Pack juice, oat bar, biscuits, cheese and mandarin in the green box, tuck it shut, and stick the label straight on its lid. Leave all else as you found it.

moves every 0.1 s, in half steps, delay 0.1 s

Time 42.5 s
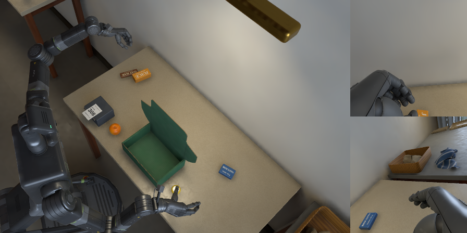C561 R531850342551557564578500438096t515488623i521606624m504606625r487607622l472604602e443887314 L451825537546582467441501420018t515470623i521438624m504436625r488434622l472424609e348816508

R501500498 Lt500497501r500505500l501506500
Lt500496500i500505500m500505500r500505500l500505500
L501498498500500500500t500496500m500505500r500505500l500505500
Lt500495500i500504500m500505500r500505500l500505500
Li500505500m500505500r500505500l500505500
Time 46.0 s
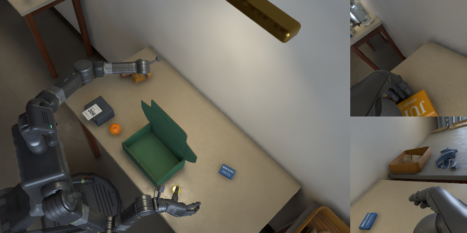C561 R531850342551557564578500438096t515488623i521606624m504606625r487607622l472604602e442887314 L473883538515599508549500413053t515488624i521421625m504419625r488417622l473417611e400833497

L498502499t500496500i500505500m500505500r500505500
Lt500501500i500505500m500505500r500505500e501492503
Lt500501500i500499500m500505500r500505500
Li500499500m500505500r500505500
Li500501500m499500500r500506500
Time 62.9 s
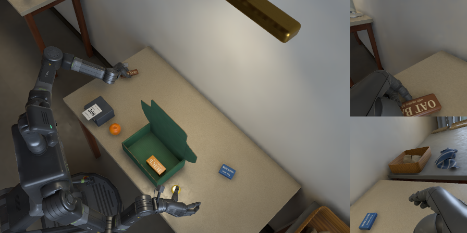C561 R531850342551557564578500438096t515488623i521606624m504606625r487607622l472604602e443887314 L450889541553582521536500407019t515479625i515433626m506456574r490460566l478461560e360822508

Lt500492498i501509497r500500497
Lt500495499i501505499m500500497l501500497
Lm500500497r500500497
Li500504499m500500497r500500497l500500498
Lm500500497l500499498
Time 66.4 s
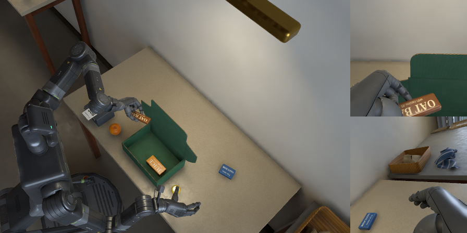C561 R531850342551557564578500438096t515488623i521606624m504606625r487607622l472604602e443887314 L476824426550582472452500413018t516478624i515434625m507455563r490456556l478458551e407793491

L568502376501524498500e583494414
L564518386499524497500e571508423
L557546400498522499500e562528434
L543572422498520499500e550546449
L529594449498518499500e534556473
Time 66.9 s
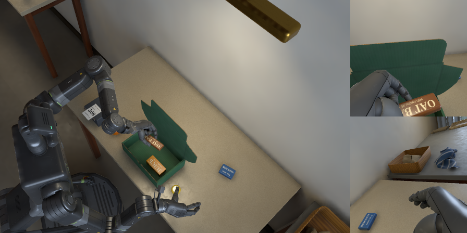C561 R531850341551557564578501438096t515488623i521606624m504606625r487607622l472604602e443887314 L492829398543582463436500423018t516478624i515434625m507455563r490456556l478458551e426792471

L515606472499514497500e522560487
L506612490499510497500e513562499
L499610497501510498500
L497612503500508500500t500490498i502509498
L497606503500508500500t500494499i501505499e502566507
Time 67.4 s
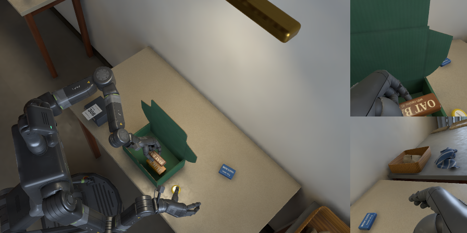C561 R531850341551557564578501438096t515488623i521606624m504606625r487607622l472604602e442887314 L495856392540582459428500431018t516478624i515434625m507455563r490456556l478458551e432807468

L499604504500506500500t500495499i501504499m500500502r500501501l501501501e501560503
L497586503500504500500i501505498r500501502l501501502e500550500
L497566503i501505499m500501503r500501503e499542497
L496540500i501506499l501500502e498528499
L497516501i500505499e500510500
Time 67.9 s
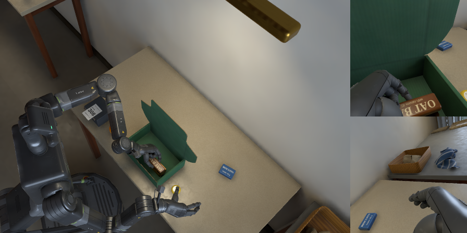C561 R531850341551557564578501438096t515488623i521606624m504606625r487607622l472604602e443887314 L495878392538582457425500433019t515478624i516433625m507456566r490458558l478459553e432821468

hold
hold
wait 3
L497498503
L496498505
hold
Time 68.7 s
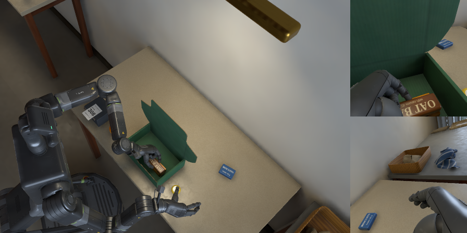C561 R531850341551557564578501438096t515488623i521606624m504606625r487607622l472604602e443887314 L495879392538582457425500433018t515478624i515433625m507456566r490458559l479459554e433822468

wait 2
Lt500497500i500503500
Lt500499500i500501500
Lt500501500i500499500
L497500501t500501500i500498500
Lt500502500i500498500
Lt500503500i500497500
Lt500507500i500489500m500500502r500500502l500500502
Lt500505500i500487500m500500505l500502503
Lt500502500i500488500m500500506
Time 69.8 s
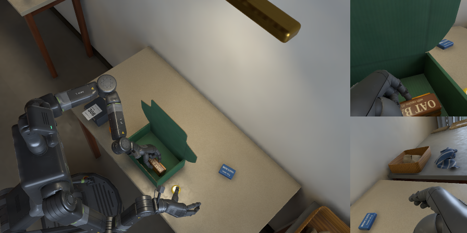C561 R531850341551557564578501438096t515488623i521606624m504606625r487607622l472604602e443887314 L494879392538582458426500433025t515483624i515430625m507456567r490458560l479459554e432822468

Li500498500m500500505r500500502l501502503
L497486501l501500502
L497462501i500503500m500500502r500500502
L497434503r500500502l500500501e497460507
L496412505l500500502e496446511
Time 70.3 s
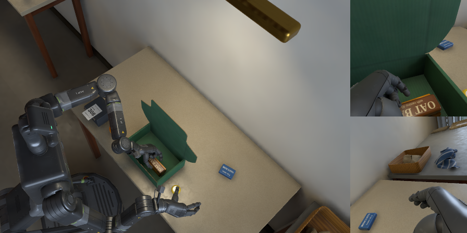C561 R531850341551557564578501438096t515488623i521606624m504606625r487607622l472604602e443887314 L494877392538582457426500433031t515485624i515421625m507456573r490458563l479461558e432821469

L490400513r500501501e488438519
L481398527r500501501e477442532
L469402546499498497500e461440545
L454416568499496497500r500501501
L440436588499494497500
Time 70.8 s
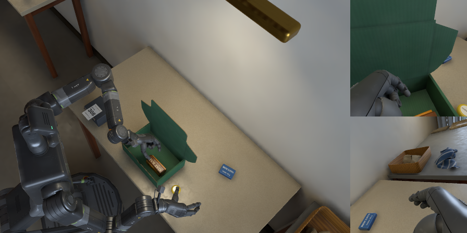C561 R531850341551557565578501438096t515488623i521606624m504606625r487607622l472604602e443887314 L491854397539582457426500433031t515485624i515422625m507456574r490459565l479461560e428807475

L429460605499494497500r500501501e405484594
L425474615497494497500e387496595
L424484618497494497500e372506590
L422486618499494497500e358512582
L421488619499492497500e344516570
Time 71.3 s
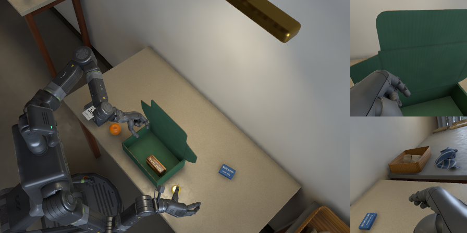C561 R531850342550557565578501438096t515488623i521606624m504606625r487607622l472604602e443887314 L475844423543580458429501429031t515485624i515422625m507456574r490460566l479461560e404803496

L425486619499492497500e332520556
L435486623499492497500e326524539
L439484629499492497500
L436486625497492497500
L432492624498490495500
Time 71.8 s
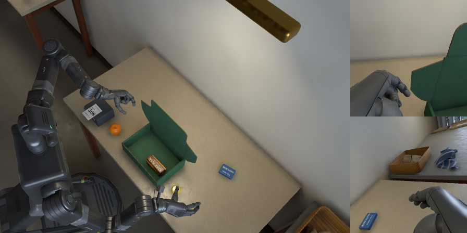C561 R531850342551557565579500438096t515488623i521606624m504606625r487607622l472604602e443887314 L458841453548578460434502425031t515485624i515422625m507456574r490460566l479461560e363809508

L434500620497482492500
L454508622494472489500
L496518621491462484500
L542528613488454480500
L580536592487448478500
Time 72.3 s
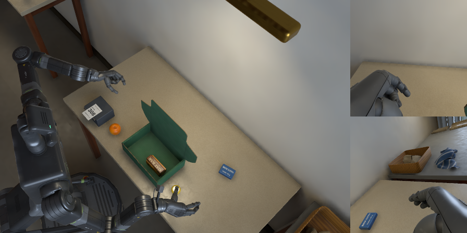C561 R530850342551557564578500438096t515488623i521606624m504606625r487607622l472604602e443887314 L447841483561572467449503414031t515485624i515422625m507456574r490460566l479461560e330817503

L595536565489450479500
L589532541490458481500
L567522522495470485500e588496517
L536508508e553492508
hold
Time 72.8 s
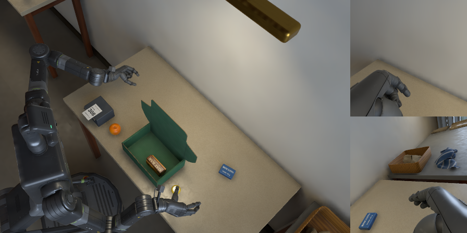C561 R531850342551557564578500438096t515488623i521606624m504606625r487607622l472604602e443887314 L466849500580559486483500401031t515485624i515422625m507456574r490460566l479461560e350816508

L501496498500498500500
hold
hold
hold
hold
hold
